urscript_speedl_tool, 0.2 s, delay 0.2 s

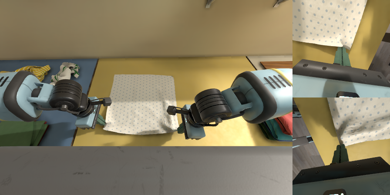R 145 466 129, -14 99 -3, 1 4 100, 2. L -195 470 165, 15 99 -3, -1 -3 -100, 1. Base. Head 0 58. Camera 516, 0 85 53, 100 0 0

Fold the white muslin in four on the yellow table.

speedl(in_tool([-0.001, 0.000, 0.014, 0.00, 0.00, 0.00]), a=5) # right
rq_move(255) # right
speedl(in_tool([-0.002, -0.001, 0.016, 0.00, 0.00, 0.00]), a=5) # left
rq_move(255) # left
set_base([0.000, 0.000, 0.00])
set_head([0.00, 0.00])
